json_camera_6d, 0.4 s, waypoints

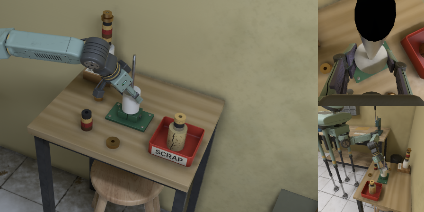R -87 -39 1315, 34 41 85, 67 53 -52, 55. Camera 920, 10 -76 -64
{"arm": {"position": [-0.087, -0.039, 1.315], "rotation": [0.659, -0.746, 0.096, 0.671, 0.525, -0.523], "gripper": 0.055}}

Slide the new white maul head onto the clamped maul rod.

{"arm": {"position": [-0.087, -0.039, 1.315], "rotation": [0.663, -0.742, 0.099, 0.671, 0.530, -0.518], "gripper": 0.066}}
